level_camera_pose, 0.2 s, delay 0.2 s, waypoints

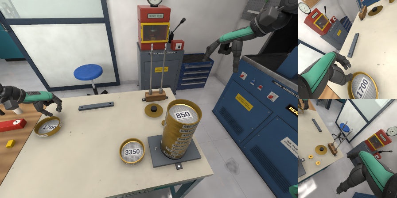R 275 213 439, 1 100 -1, -64 1 77, 96, tips 15 -12 123, 24 105 124, 6 106 125, -10 40 66, -21 39 60. L -439 447 390, 2 100 2, -56 2 -83, 19, tips 15 -29 124, 24 -64 125, 7 -64 125, -10 -40 66, -21 -39 59. Base. Camera 1321, 1 67 74, 100 -2 0
R569553360501600499436501577096t500500500i500500500m500500500r500500500l500500500 L390612348502600502444502417019t500500500i500500500m500500500r500500500l500500500 B500500500

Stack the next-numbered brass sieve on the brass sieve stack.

Rm499500500l500499502 L390619347502600501444502417018 B500500501
